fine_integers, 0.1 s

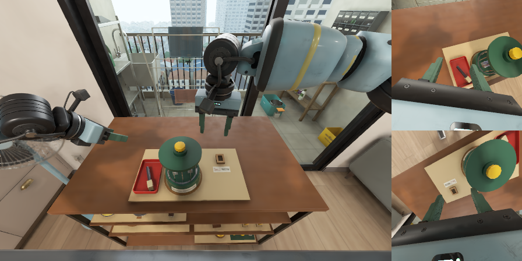R 444 -56 305, 0 0 -100, 18 98 0, 62. L 465 271 264, 56 -31 -77, -47 -88 0, 62. Base. Camera 125 0 588, 75 0 -67, 0 -100 0
44428,-5596,30524,2844,31266,-14,6212,46457,27087,26409,27212,-6834,9799,6215,0,0,0

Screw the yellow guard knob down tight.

44047,-8796,31026,462,31485,-33,6212,46507,27108,26308,27230,-6845,9796,6215,7,-6,0
